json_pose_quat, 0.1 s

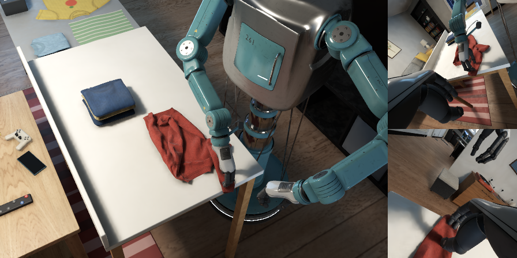R 414 171 18, 0 0 -100, 49 87 0, 31, tips 15 24 124, 21 70 126, 4 70 125. L 447 391 155, 0 -1 -100, -41 91 0, 24, tips 15 -28 124, 21 -66 126, 4 -66 126. Base. Camera 1027 643 1171, -45 -47 -76, -75 66 3
{"right": {"position": [0.414, 0.171, 0.018], "rotation": [0.000, 0.254, 0.967, -0.002], "gripper": 0.031, "thumb": [0.015, 0.024, 0.124], "index": [0.021, 0.070, 0.126], "middle": [0.004, 0.070, 0.125]}, "left": {"position": [0.447, 0.391, 0.155], "rotation": [0.003, 0.209, -0.978, 0.002], "gripper": 0.024, "thumb": [0.015, -0.028, 0.124], "index": [0.021, -0.066, 0.126], "middle": [0.004, -0.066, 0.126]}, "base": [0.000, 0.000, 0.000]}

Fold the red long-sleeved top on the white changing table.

{"right": {"position": [0.414, 0.171, 0.014], "thumb": [0.015, 0.023, 0.124], "index": [0.021, 0.069, 0.126]}, "left": {"thumb": [0.015, -0.027, 0.124], "middle": [0.004, -0.066, 0.125]}}
